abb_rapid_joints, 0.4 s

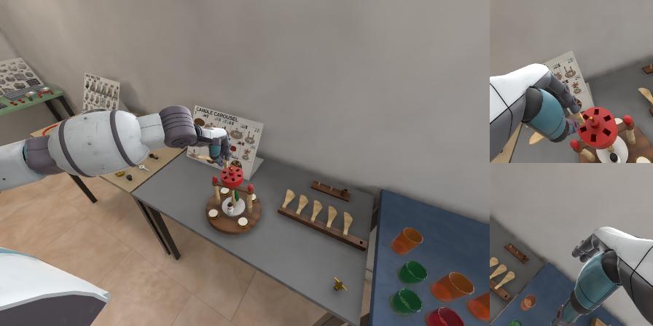R joints 1 113 15 120 91 -56 42, 560 -409 1332, 0 0 -100, 100 0 0, 119, tips 21 -14 152, 30 130 154, 6 130 155. L joints 59 69 -59 126 44 -64 62, 603 274 1079, 9 -12 -99, -100 -2 -9, 8, tips 21 -44 152, 34 -72 154, 9 -73 154. Torso joints 568. Base. Head 18 42. Camera 107 26 1555, 71 23 -67, 31 -95 0
T_ROB_R: MoveAbsJ [1.2,113.3,14.9,120.1,90.8,-55.6,41.6], vmax, fine, tool0;
T_ROB_R: g_MoveTo 119.0;
T_ROB_R: Set_thumb [21.3,-13.5,151.9];
T_ROB_R: Set_index [29.9,129.6,153.6];
T_ROB_R: Set_middle [5.7,130.3,154.5];
T_ROB_L: MoveAbsJ [58.6,69.4,-59.1,125.7,44.1,-63.8,62.4], vmax, fine, tool0;
T_ROB_L: g_MoveTo 7.7;
T_ROB_L: Set_thumb [21.4,-44.3,152.5];
T_ROB_L: Set_index [33.5,-72.2,154.2];
T_ROB_L: Set_middle [9.3,-72.7,153.9];
Set_torso [567.9];
Set_base [0.0,0.0,0.0];
Set_head [18.0,42.0];

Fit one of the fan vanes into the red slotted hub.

T_ROB_R: MoveAbsJ [1.4,113.3,14.9,120.2,90.7,-55.8,41.7], vmax, fine, tool0;
T_ROB_R: Set_thumb [21.3,-13.4,152.0];
T_ROB_L: MoveAbsJ [58.3,70.0,-60.7,125.2,42.0,-62.8,64.1], vmax, fine, tool0;
T_ROB_L: g_MoveTo 0.0;
T_ROB_L: Set_thumb [23.4,-63.2,145.5];
T_ROB_L: Set_index [31.4,-61.3,150.2];
T_ROB_L: Set_middle [8.4,-63.8,150.0];
Set_base [0.1,0.0,0.0];
